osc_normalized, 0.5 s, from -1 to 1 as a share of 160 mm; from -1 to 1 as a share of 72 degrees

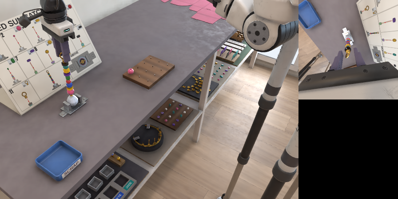R 825 -4 219, 0 0 -100, 79 -61 0, 34. Camera 448 711 696, 10 -75 -65, -99 -16 3

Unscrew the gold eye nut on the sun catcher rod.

[0.002, -0.001, -0.002, -0.003, 0.003, -0.348, 1.00]
